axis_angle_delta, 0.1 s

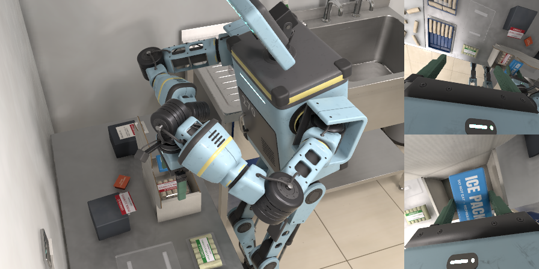R 357 -75 155, 36 -5 -93, -17 -99 -1, 75. L 465 233 403, 0 0 -100, 0 -100 0, 110. Base. Camera 731 1056 1329, -29 -69 -67, -92 39 0

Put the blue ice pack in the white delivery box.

right position: 0.4 1.5 -0.7; rotation: -0.03 -0.47 0.88 6.8; gripper: 7.1
left position: 0.0 0.0 0.0
base: 0.0 0.0 0.0
